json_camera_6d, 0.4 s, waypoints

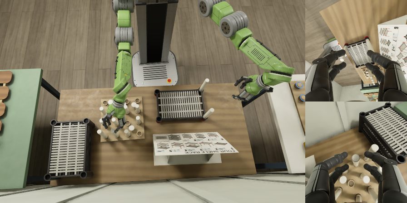R -218 140 1072, -28 82 50, -92 -39 11, 39, tips 18 -27 147, 18 28 146, -18 27 146, -18 -28 147. L 449 -53 1024, -28 24 93, -31 89 -32, 52, tips 18 34 147, 18 -34 146, -18 -34 146, -18 34 146. Base. Camera 1266, 2 -33 -94
{"right": {"position": [-0.218, 0.140, 1.072], "rotation": [-0.284, 0.429, -0.857, -0.916, -0.386, 0.110], "gripper": 0.039, "thumb": [0.018, -0.027, 0.147], "index": [0.018, 0.028, 0.146], "middle": [-0.018, 0.027, 0.146], "ring": [-0.018, -0.028, 0.147]}, "left": {"position": [0.449, -0.053, 1.024], "rotation": [0.909, 0.378, 0.174, -0.310, 0.894, -0.324], "gripper": 0.052, "thumb": [0.018, 0.034, 0.147], "index": [0.018, -0.034, 0.146], "middle": [-0.018, -0.034, 0.146], "ring": [-0.018, 0.034, 0.146]}, "base": [0.000, 0.000, 0.000]}

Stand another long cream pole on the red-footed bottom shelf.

{"right": {"position": [-0.217, 0.151, 1.104], "rotation": [-0.275, 0.434, -0.858, -0.921, -0.374, 0.106], "gripper": 0.020, "thumb": [0.018, -0.014, 0.144], "index": [0.018, 0.011, 0.142], "middle": [-0.018, 0.010, 0.142], "ring": [-0.018, -0.010, 0.142]}, "left": {"position": [0.450, -0.052, 1.025], "rotation": [0.909, 0.378, 0.174, -0.310, 0.894, -0.324], "gripper": 0.052, "thumb": [0.018, 0.034, 0.147], "index": [0.018, -0.034, 0.147], "middle": [-0.018, -0.034, 0.147], "ring": [-0.018, 0.034, 0.147]}, "base": [0.000, -0.001, 0.000]}
